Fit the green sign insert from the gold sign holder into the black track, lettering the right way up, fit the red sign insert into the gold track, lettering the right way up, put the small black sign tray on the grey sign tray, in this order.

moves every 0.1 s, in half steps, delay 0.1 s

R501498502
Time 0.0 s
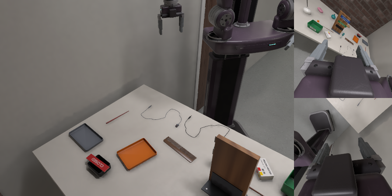C537 R521607528500600499401500484094e580515539 L648614462435533432425462554094e683530525

L501500502 B501497499
B505490498
R499500498 B510481496
L494500494 B515472494
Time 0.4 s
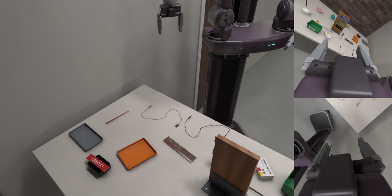C537 R518606527499600499401499485094e576515536 L645613460434533432425462555094e679530522

B520463492
B523455491
B526449489
B528445488
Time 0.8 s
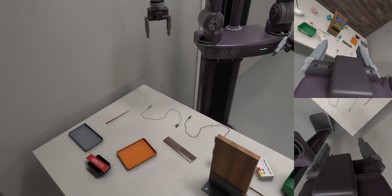C537 R499607516500600499401500487094e558515526 L624614446432533434427462557094e661530508

B530442488
B531440488
B530441487
B529443488
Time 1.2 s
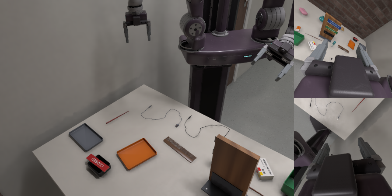C537 R474607504500600499400500491094e534515511 L596614430430533437429462559094e636530490

B527447489
B525452490
B521459491
B517467493
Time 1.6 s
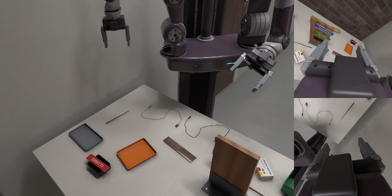C537 R452607495500600499400500494094e513515501 L572614417428534439431462562094e614530476

B513476495
B508485497
hold
hold
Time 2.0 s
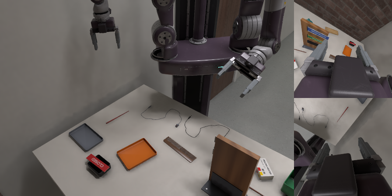C537 R445607492500600499400500495094e506515497 L564614412427534440431462562094e607530471

B500500500
R500500500
R493510488
R488520472501502502500
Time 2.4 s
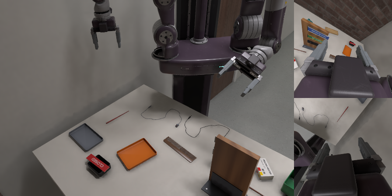C537 R446607492500600499400500496094e505515497 L564614413427533440431462562094e607530471

R487532456
R489544441500504504500
R492556423499506506500
R498568402498504508500
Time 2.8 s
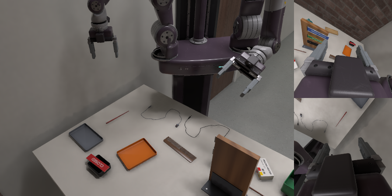C537 R443615481498600501400498498094e499516495 L564614413427533440431462562094e606530471

R507580387496504509500
R522588373492502510500
R542594363486500511500
R568598359481496512500
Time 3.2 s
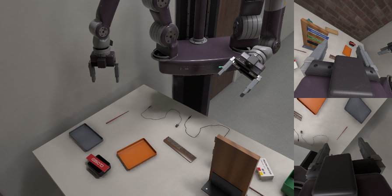C537 R447637452491600498400491501094e485523478 L564614413427533440431462562094e606530471

R593598358476492510500
R615596360471486506500
R641590367464482499500
R668584384461478494500
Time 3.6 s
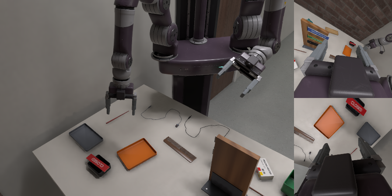C537 R469658421488597479401487494094e488537456 L564614413427534440431462562094e606529471

R688578412461474487500
R695560428459468476500
R697536439456458471500
R695510447452448469500
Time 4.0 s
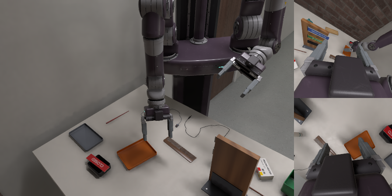C537 R509671403507587452403494475094e506552438 L564614412427534440431462562094e606529471

R683488461454444467500
R658476482460448470500
R624474498470458474500
R586478505478470480500
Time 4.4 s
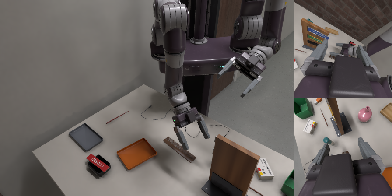C537 R541669398538569439416499446094e517559435 L564614413427533440431462562094e606529471

R546488506488482489500
R517494504
hold
hold
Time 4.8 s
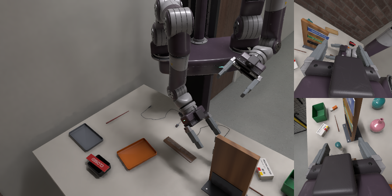C537 R549667398549562439422500437094e520563434 L564614413427533440431462562094e607530471

hold
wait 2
R499496503
R499494503
hold
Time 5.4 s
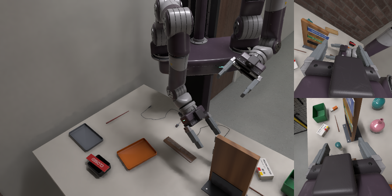C537 R549667398550562439423500437094e520562434 L564614413427533440431462562094e607530471

hold
R494500487500494500481
R488500470500490500460
R484502456500488500460
